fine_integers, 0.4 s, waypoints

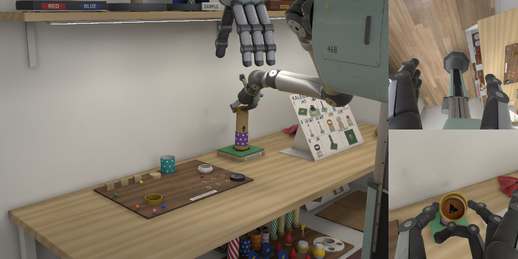R -74 -872 216, -14 -76 -63, -98 1 21, 53, tips 0 -36 145, 23 104 128, 0 35 146, -23 -22 98. L 475 99 552, 0 0 -100, 0 -100 0, 126, tips 0 76 145, 23 -74 147, 0 -74 147, -23 -74 147. Base. Camera 894 872 634, -38 -89 -25, -92 39 0
-7420,-87168,21644,17106,-15684,5840,5301,0,-3559,14479,2303,10367,12793,0,3512,14621,-2303,-2174,9766,47547,9910,55245,-31400,4,33,12610,0,7574,14486,2303,-7403,14656,0,-7403,14656,-2303,-7403,14656,0,0,0

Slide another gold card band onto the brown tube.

-7680,-87148,21170,16977,-16718,7295,5035,0,-3454,14453,2303,10371,12788,0,3374,14600,-2303,-2162,9765,47558,9951,55240,-31398,3,30,12610,0,7574,14486,2303,-7403,14656,0,-7403,14656,-2303,-7403,14656,-2,-3,2
